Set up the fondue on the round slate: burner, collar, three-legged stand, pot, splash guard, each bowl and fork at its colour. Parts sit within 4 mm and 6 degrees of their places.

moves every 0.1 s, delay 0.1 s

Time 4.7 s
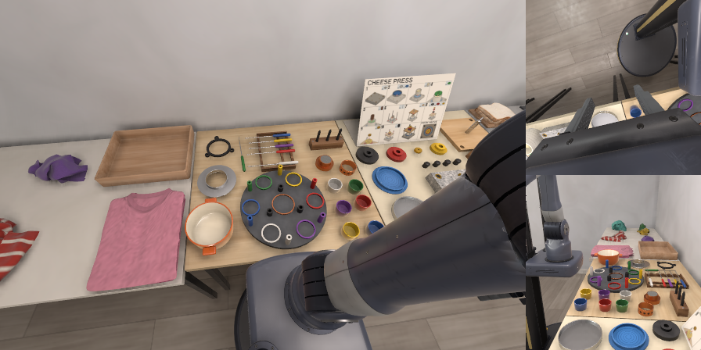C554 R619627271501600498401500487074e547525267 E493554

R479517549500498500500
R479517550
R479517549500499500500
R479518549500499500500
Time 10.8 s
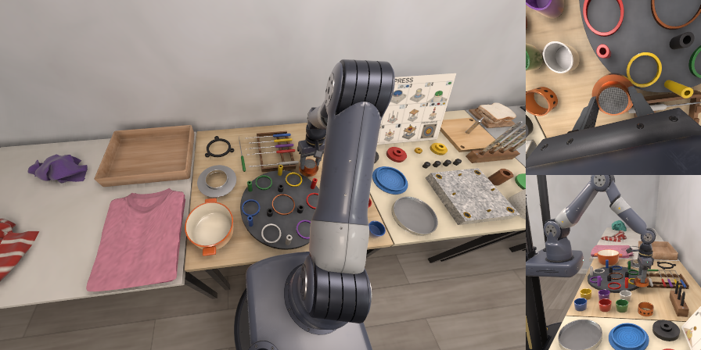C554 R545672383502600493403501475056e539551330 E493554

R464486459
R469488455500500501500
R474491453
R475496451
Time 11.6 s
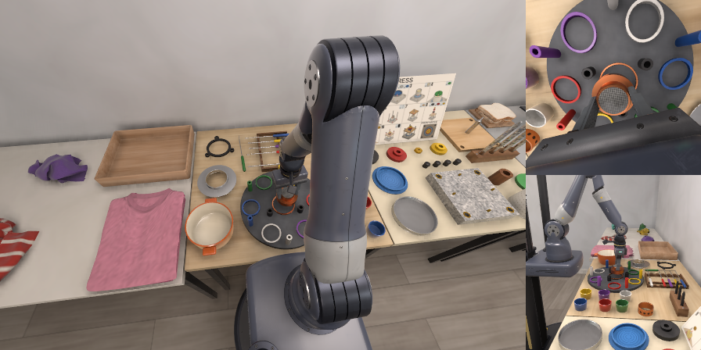C554 R522674347502600493403500476056e526539316 E493554

R497512494
hold
hold
hold
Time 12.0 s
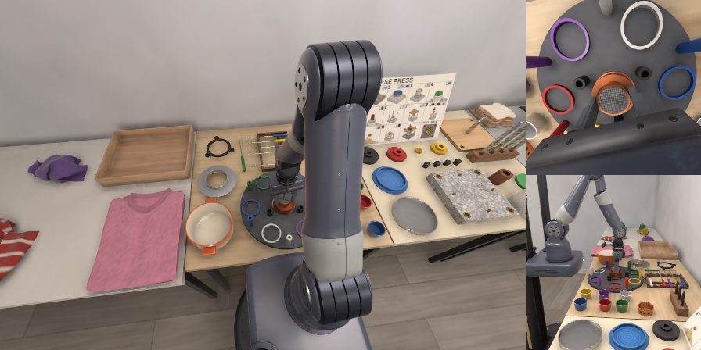C554 R521676347503600492403501476056e525541318 E493554

R500499500
hold
R500499501
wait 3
R500500500
R500502500
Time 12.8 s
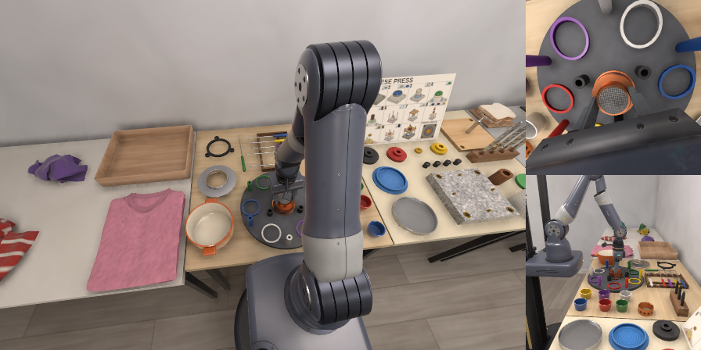C554 R521676347503600491403501476056e525541318 E493554

R500503500
R501504500
R501504500
R501505499
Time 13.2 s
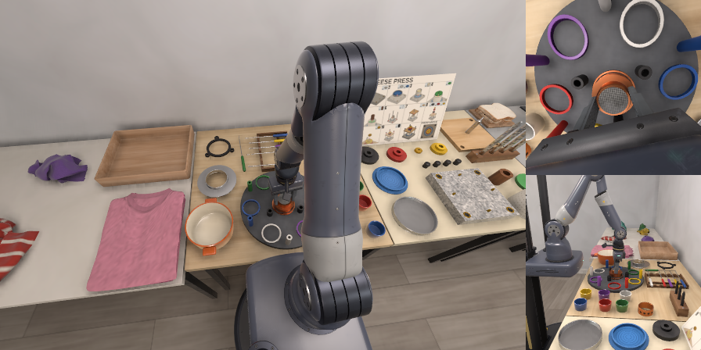C554 R521678347503600491403501476056e525542320 E493554

R500505499
R500503499
hold
R501500499
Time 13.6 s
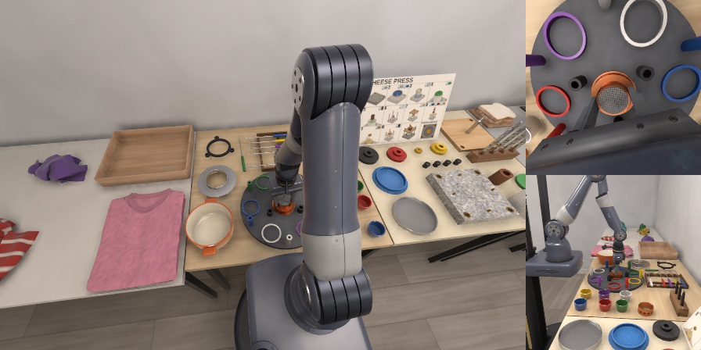C554 R521680347502600492403500476056e524544321 E493554

hold
hold
R501501500500500500514
hold
hold
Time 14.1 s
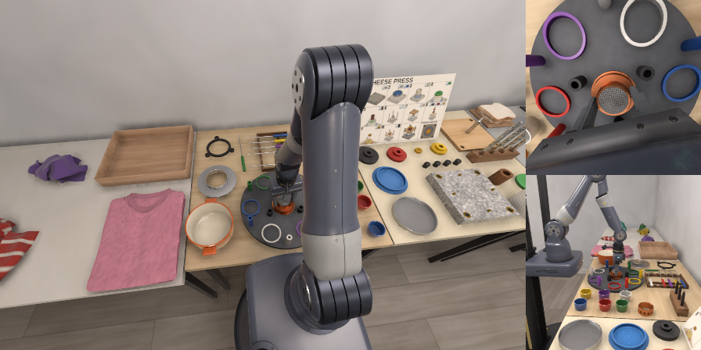C554 R521680348502600491403500477069e525544322 E493554

R500499499
hold
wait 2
R502490501
R505481504
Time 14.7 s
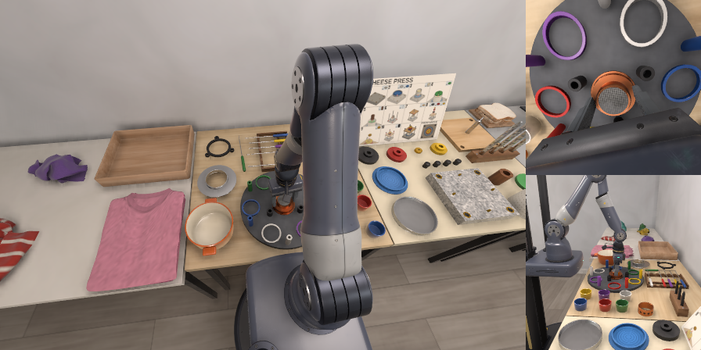C554 R521679347502600491403500477070e525543320 E493554

R513478509
R521480514
R530482519
R536485523500500500514
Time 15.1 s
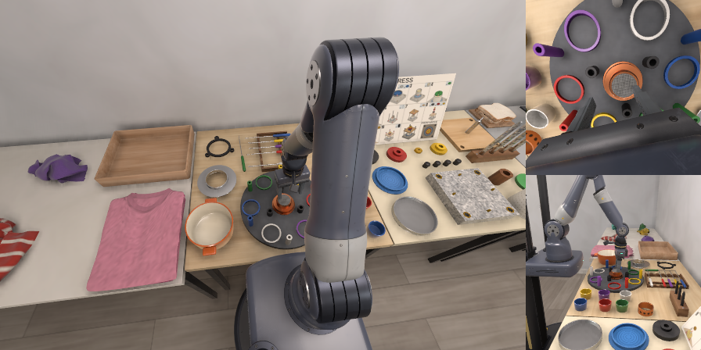C554 R529670353502600491403500476070e531539316 E493554

R541489526
R543493527
R545496528500500501500
R547498529
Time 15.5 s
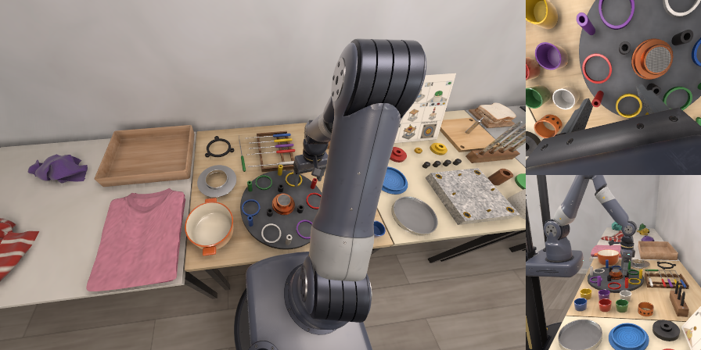C554 R548666365501600491403499476084e541541319 E493554

R548502529501500500500
R547505529
R547509529
R547512528
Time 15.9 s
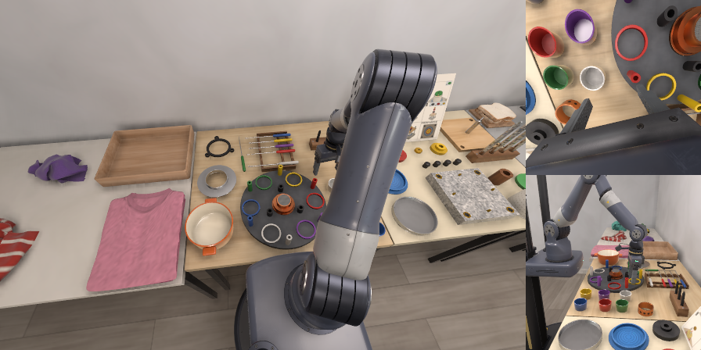C554 R569668378501600492403499476084e552549327 E493554

R545514527
R543515526501499499500
R538515523
R534514520501500499500
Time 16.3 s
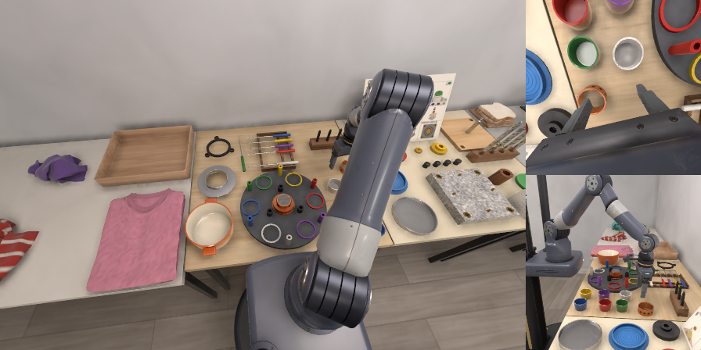C554 R587675389501600492403499475084e562562334 E493554

R527512516
R520509511
R510504506
R503501501
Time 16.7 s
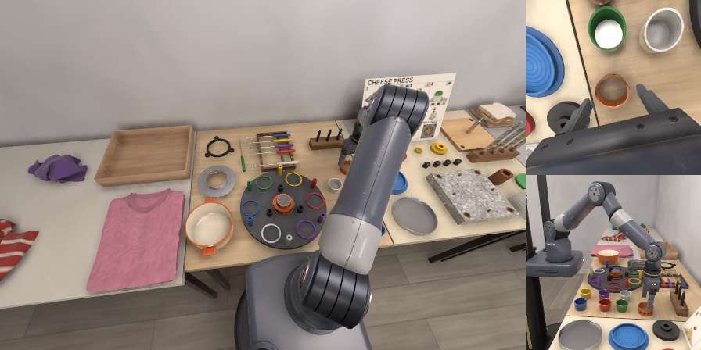C554 R596679394502600492403500476084e567570338 E493554

hold
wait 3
R499499499
hold
R499498499
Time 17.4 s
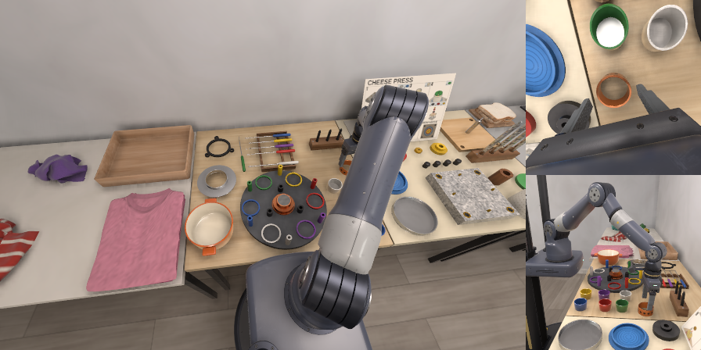C554 R596679394502600493403500476084e567570338 E493554

hold
hold
hold
R500509498
R500517497
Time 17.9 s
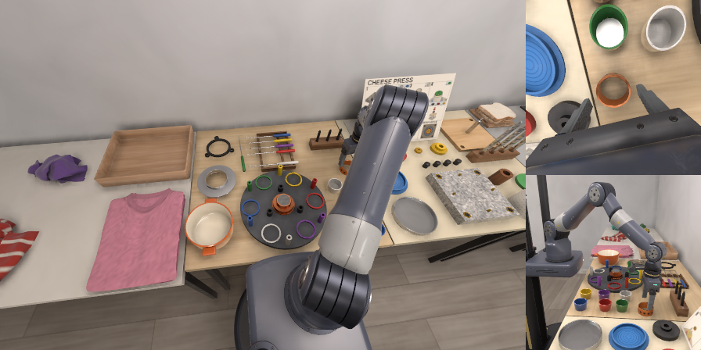C554 R596681394502600493403500476084e567570338 E493554

R500519497
R500515498
R500511498
R500506499
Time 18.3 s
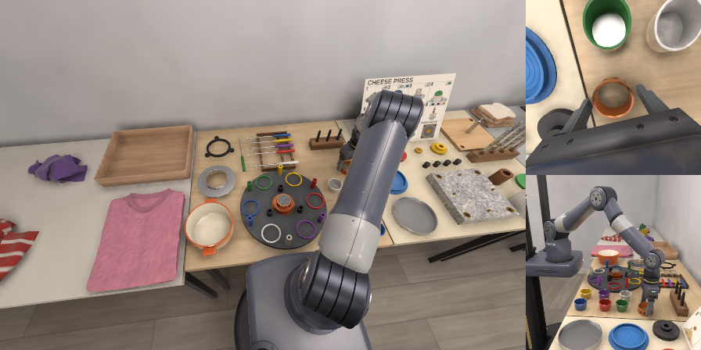C554 R596687393502600493403500476084e568574340 E493554

hold
hold
R499499499500500499471
hold
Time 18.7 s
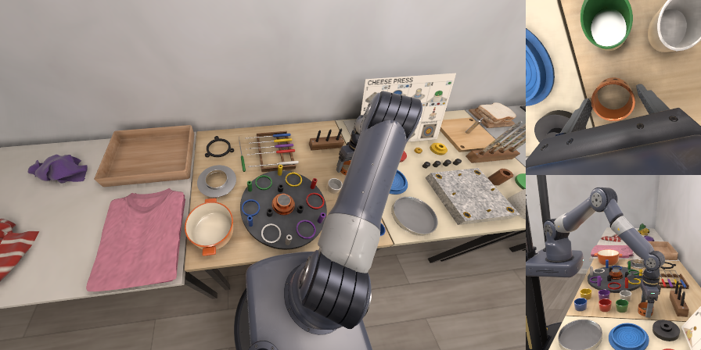C554 R596688393503600492403501476077e568574340 E493554

hold
hold
hold
hold
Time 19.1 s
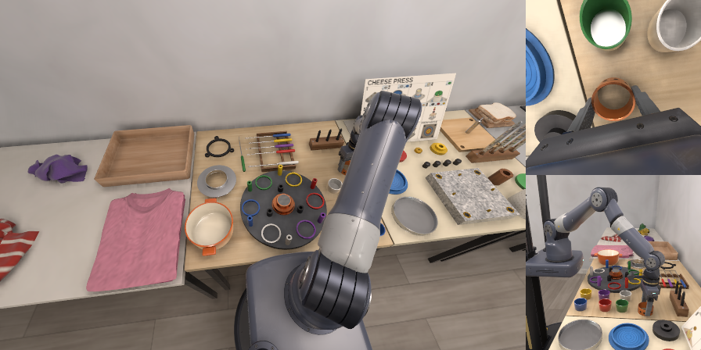C554 R596688393503600492403501476067e568574340 E493554

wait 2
R492491495
R482482491
R470473485
R463470480501500500500
R459469476
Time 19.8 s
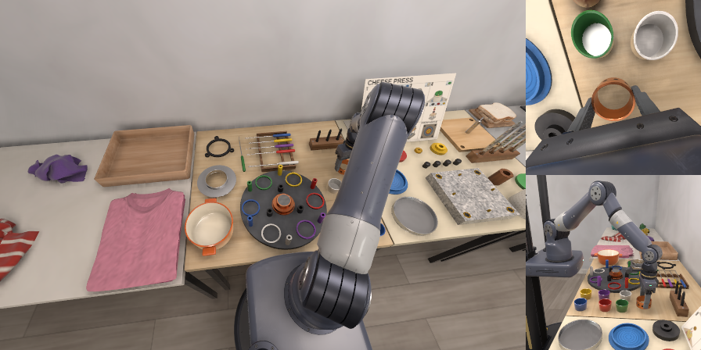C554 R587680389503600493403502476067e560562335 E493554

R458471472499500500500
R458475471
R458478471499500501500
R456483470
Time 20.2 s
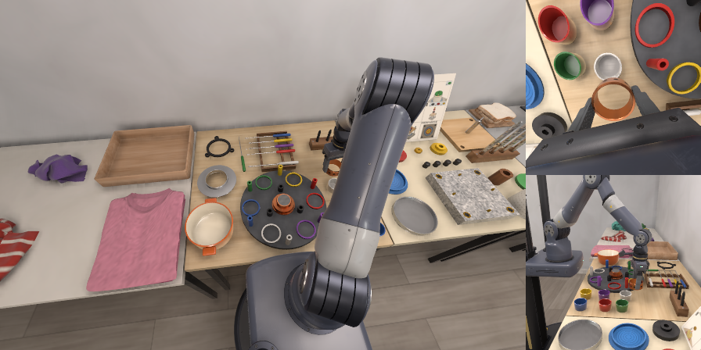C554 R568668378504600493403502476067e549547325 E493554

R453489468
R453496469500500500500
R454502470501500500500
R453507469
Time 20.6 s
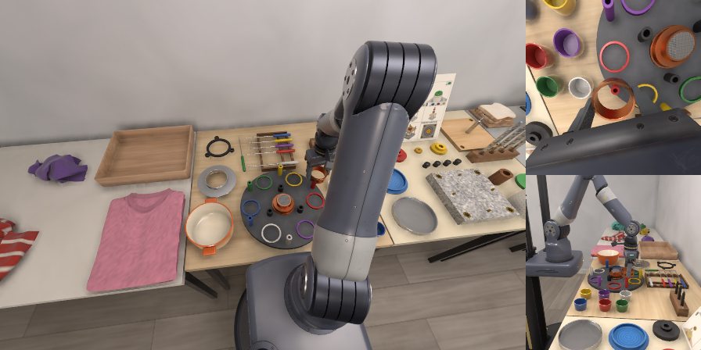C554 R548665365504600493403502476067e539540317 E493554

R454510469
R457512472499501501500
R462512475
R469511480
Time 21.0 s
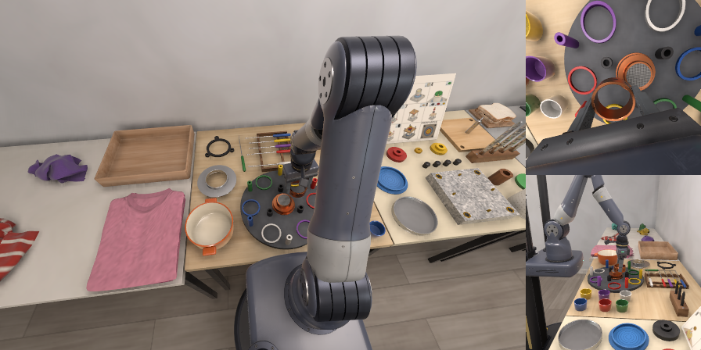C554 R529670352503600493403502477067e529538315 E493554

R479507486
R490503492
hold
hold
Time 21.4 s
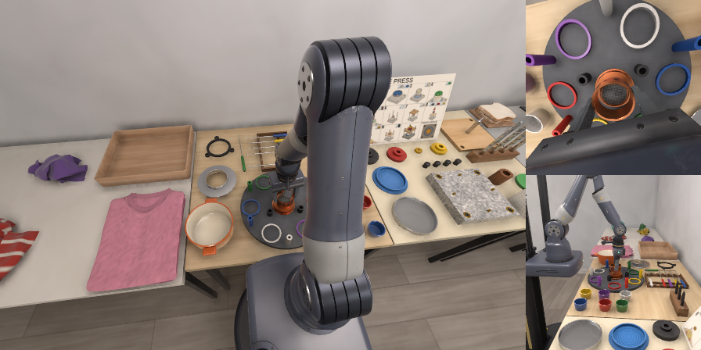C554 R521673347503600493403501476067e526539315 E493554

hold
hold
hold
R501500501
hold
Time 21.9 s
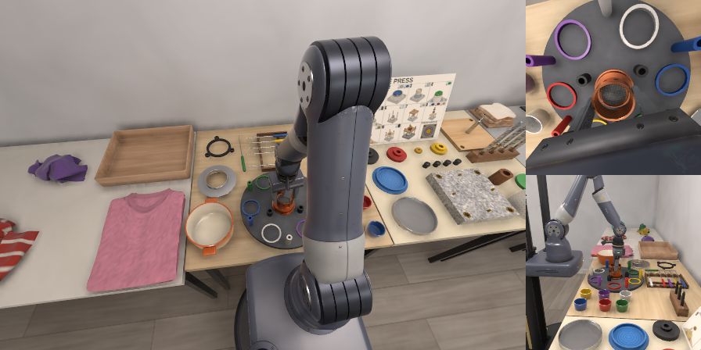C554 R521673347503600493403501477067e526539315 E493554

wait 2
R501500499
R500501499
R500503500
R500505500
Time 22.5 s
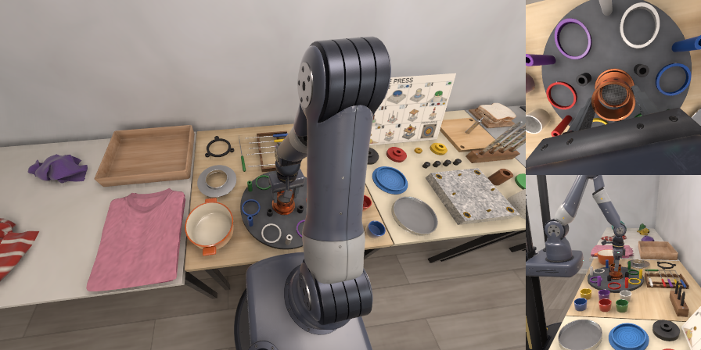C554 R521673348503600493403501477067e525539316 E493554

R501505499
R501505499
R501505500
R500505500
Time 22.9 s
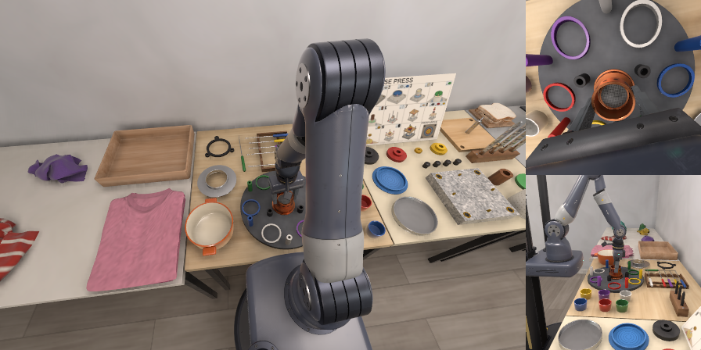C554 R521676348503600493403501477067e525541318 E493554

R500505499
R500505499
R501505500
R501504500
